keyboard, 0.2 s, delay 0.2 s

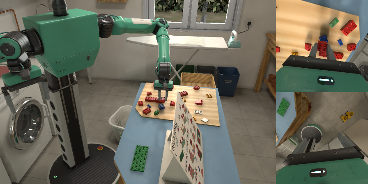R -384 428 671, 0 100 0, -71 0 -71, 110. L 145 763 1219, 0 100 1, -98 0 20, 31. Base. Camera 840, -1 50 86, 100 2 0

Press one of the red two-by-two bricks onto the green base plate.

L> a27 s50 x31
